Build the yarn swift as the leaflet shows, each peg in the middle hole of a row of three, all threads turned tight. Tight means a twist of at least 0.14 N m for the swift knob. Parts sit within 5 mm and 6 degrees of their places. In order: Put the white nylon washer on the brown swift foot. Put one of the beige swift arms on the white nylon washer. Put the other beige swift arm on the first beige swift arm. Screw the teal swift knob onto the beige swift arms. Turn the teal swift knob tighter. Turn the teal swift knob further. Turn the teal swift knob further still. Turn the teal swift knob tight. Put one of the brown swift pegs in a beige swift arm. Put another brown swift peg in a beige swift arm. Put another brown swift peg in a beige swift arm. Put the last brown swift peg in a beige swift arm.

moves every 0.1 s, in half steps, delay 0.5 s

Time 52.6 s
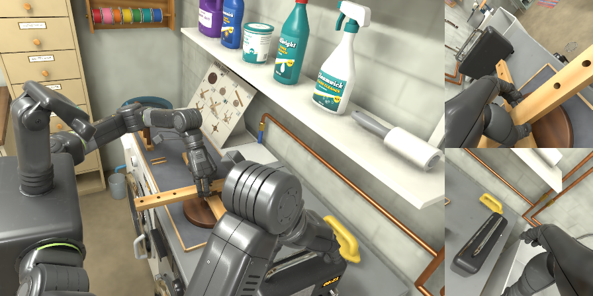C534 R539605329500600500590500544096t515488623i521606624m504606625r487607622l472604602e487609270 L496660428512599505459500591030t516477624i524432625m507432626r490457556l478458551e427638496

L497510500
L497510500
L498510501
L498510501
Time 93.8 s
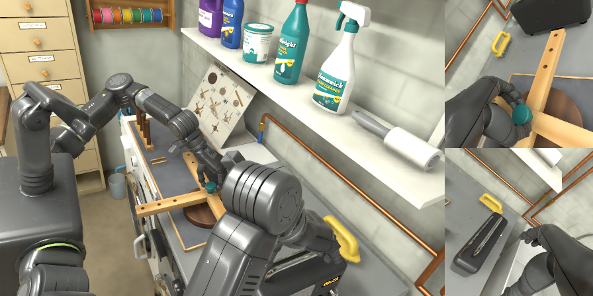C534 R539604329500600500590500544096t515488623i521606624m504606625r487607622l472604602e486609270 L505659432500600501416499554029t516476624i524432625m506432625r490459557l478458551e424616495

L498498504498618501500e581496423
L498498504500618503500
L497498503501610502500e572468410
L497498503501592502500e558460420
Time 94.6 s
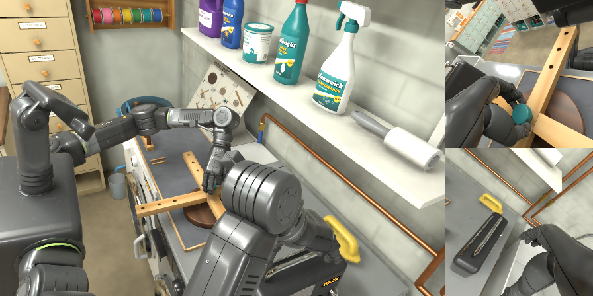C534 R539604329500600500590500544096t515488623i521606624m504606625r487607622l472604602e486609270 L505660432500600500539500592029t515476624i524432625m506431626r490458556l478458551e449629475

Re501502502 L498498501503560500500e513414406
L498498501502560499500e509424399
L498498501500562500500e505444400
L498496501500564500500e507466420
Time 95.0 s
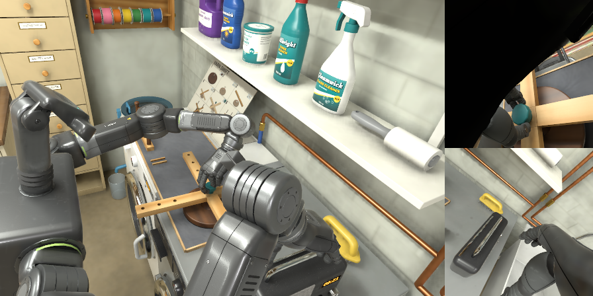C534 R539604329500600500590500544096t515488623i521606624m504606625r487607622l472604602e486609270 L505660432500600500579500561029t515476624i524432625m506431626r490458556l478458551e454617463

L498496501500552500500
Lt502476493m500514495r500499500
hold
hold
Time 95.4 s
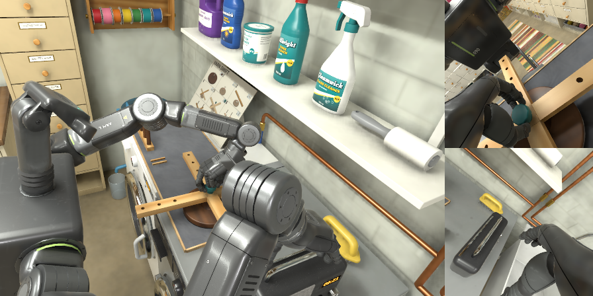C534 R539604329500600500590500544096t515488623i521606624m504606625r487607622l472604602e486609270 L505660433500600500598500520029t515476624i524432625m506432625r490458556l478458551e456602445

hold
L498498501502498499500t501482496i498510498m500510497
L498498501502494499500t500495499i499503499m500503499
L497498503500486500500t500501500i500499500m500499500
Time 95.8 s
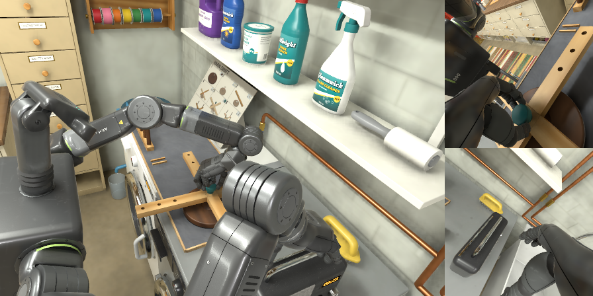C534 R539605329500600500590500544096t515488623i521606624m504606625r487607622l472604602e487609270 L505660433500600500600500497029t515476624i524432625m506432625r490457556l478458551e456600440

L497498503500472500500t500501500i500499500m500499500
L496498501500440500500t501502500i500498500m500499500e496518546
L497498500500408500500t501502500i500498500m500498500e488526580
L497498503499388498500t501505500i500493500m500494500r500501502l500501501e473530614
L497498503499382498500m500494499r500503503l500502504e457524623
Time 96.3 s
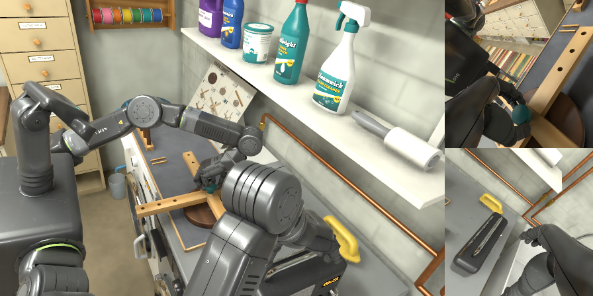C534 R539604329500600500590500544096t515488623i521606624m504606625r487607622l472604602e486609270 L505660433500600501600500499031t514477624i524432625m506431626r490457556l478458551e456600440

L496498501500380500500r500502506l500501503e442528628
L494496500498382501500r500500504l501501505e433530623
Re501500502 L496496498499382498500i499500500r500500503e424538617
L497496500499382498500r500500502l500500503e418530601
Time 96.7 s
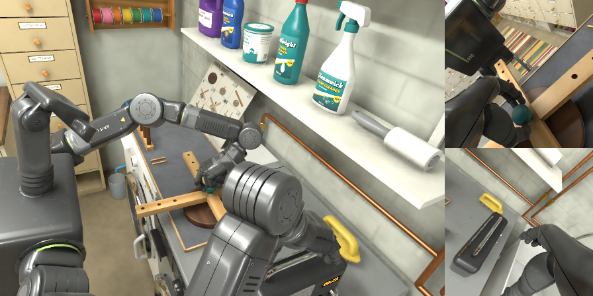C534 R539604329500600500590500544096t515488623i521606624m504606625r487607622l472604602e486609270 L505660433500600501590500543036t515480624i524429625m506428626r490457556l478458551e454604454

L497494500497382497500r500500502l500500502
L497494500497382497500r500500502l500500502e413458550
L496496498499384498500r500500502
L496496498499390498500
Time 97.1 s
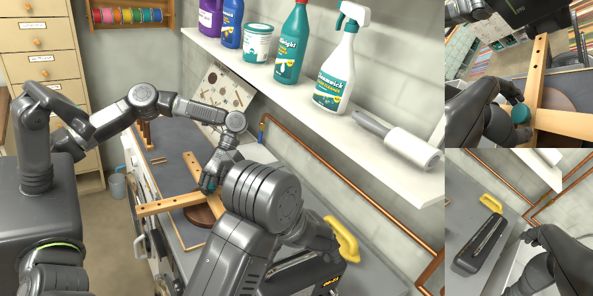C534 R539605329500600500590500544096t515488623i521606624m504606625r487607622l472604602e486609270 L504660433499600502523499597045t515483624i524423625m506423625r490459562l479460556e441610478

L496498498500396497500r500500502l500501501e449386457
L496498498500400497500
L497498500502404499500e480354368
L497496500500416500500
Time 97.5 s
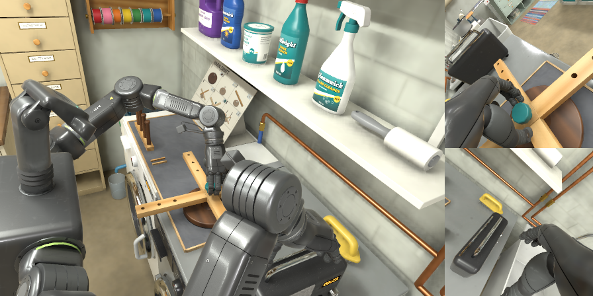C534 R539605329500600500590500544096t515488623i521606624m504606625r487607622l472604602e486609270 L505660433498600500448499585046t515484624i523423625m506423625r490459564l478460559e426604488

L497496503502424499500e500404351
L497498503500426500500e505438376
L498498504500418500500e513462393
L497500503500410500500e521484421
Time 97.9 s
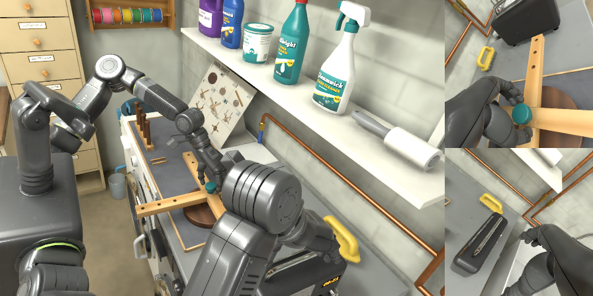C534 R539604329500600500590500544096t515488623i521606624m504606625r487607622l472604602e486609270 L504660432499600499409499541046t515484624i523423625m506423625r490459566l478461560e418580475

L498498501502402499500e533502447
L498498501502392499500e551520474
L500498500502386499500e568538493
L497498500500380500500e580558507
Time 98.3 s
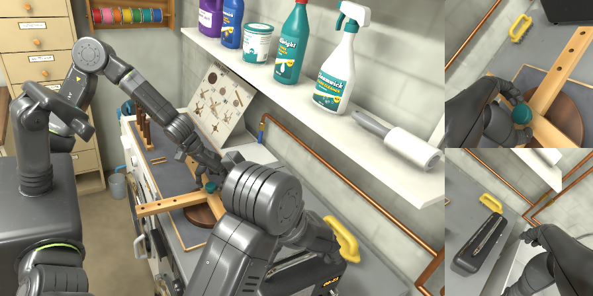C534 R539605329500600500590500544096t515488623i521606624m504606625r487607622l472604602e486609270 L504660433499600499402499483046t515484624i523423625m506423625r490459566l478461560e419566450

L496500498500380500500e588574516
L496500498498382501500e589588520
L496500498498382501500e588600524
L496500501498382501500e582610524
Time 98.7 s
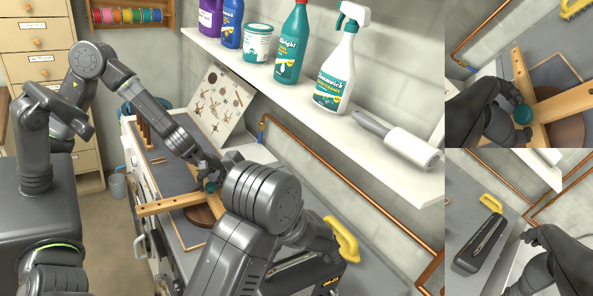C534 R539604329500600500590500544096t515488623i521606624m504606625r487607622l472604602e486608270 L505659433501600500436500423046t515484624i523423625m506423625r490459566l478461560e427569443

L496500501498392501500e571608520
L494502502498412501500
L496502501498442501500
L496498501498470501500
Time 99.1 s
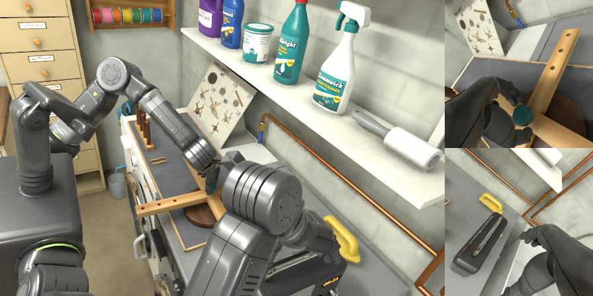C534 R539605329500600500590500544096t515488623i521606624m504606625r487607622l472604602e486609270 L505659433501600500499500400046t515484624i523423625m506423625r490459566l478461560e443584447

hold
hold
hold
hold
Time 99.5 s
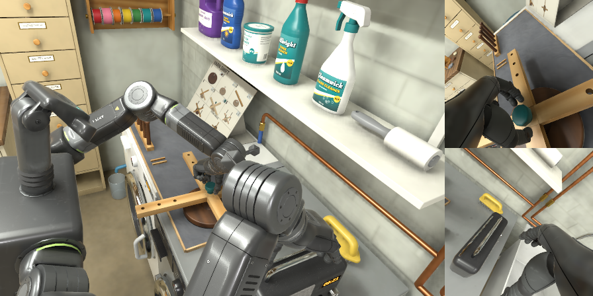C534 R539605329500600500590500544096t515488623i521606624m504606625r487607622l472604602e486609270 L505659433501600501561500421046t515484624i523423625m506423625r490459566l478461560e453599449

L497498500500502500500i500501500
L497498500500506500500t500495500i500505500m500504500
L500498500500514500500
L498498501500524500500i500505500m500504500e501506510
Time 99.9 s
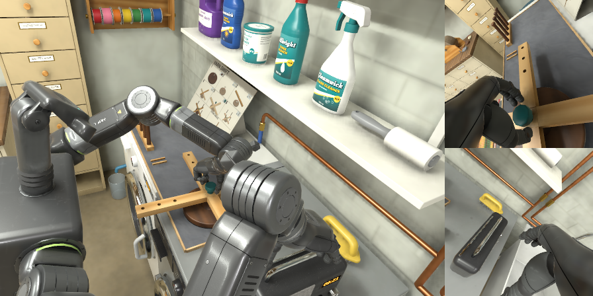C534 R539604329500600500590500544096t515488623i521606624m504606625r487607622l472604602e486609270 L504659433500600501567500426046t515484624i523423625m506423625r490459566l478461560e454600449

L498498501500540500500t500496500i500505500m500504500
L497498500499568498500i500505500m500504500e480478523
L497498500499594498500t500501500i500505500m500504500e463458530
L496498501500612500500t500501500i500501500m500499500
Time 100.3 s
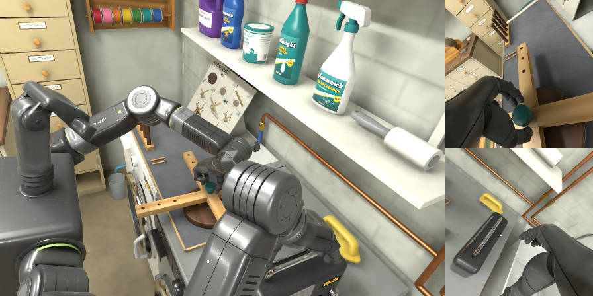C534 R539605329500600500590500544096t515488623i521606624m504606625r487607622l472604602e486609270 L505660433500600501564500423039t515480624i523427625m506426625r490459566l478461560e453600449

L496498501500614500500t500490498i500505498m500503499r500500499l501499499
L497498500500616500500t501479495i499509497m500507497r500500497l501500497
L497498500500616500500t501473492i498513496m499511496l501500497
L497496503500614500500t501475493r500500497l501500497
